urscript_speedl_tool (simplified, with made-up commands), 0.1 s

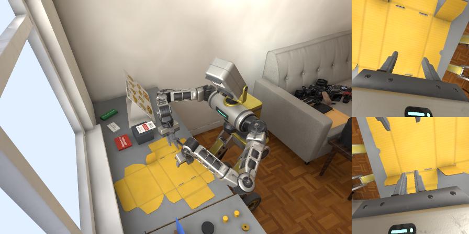R -92 887 886, 9 98 -15, -85 0 -52, 20. L -30 924 770, -20 93 32, 86 1 51, 64. Base. Camera 1000, -5 62 78, 100 8 0

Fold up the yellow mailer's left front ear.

right: speedl(in_tool([0.017, 0.065, 0.005, 0.00, 0.00, 0.00]), a=5)
right: rq_move(209)
left: speedl(in_tool([-0.102, 0.050, -0.057, 0.00, 0.00, 0.00]), a=5)
left: rq_move(144)
set_base([0.000, 0.000, 0.00])
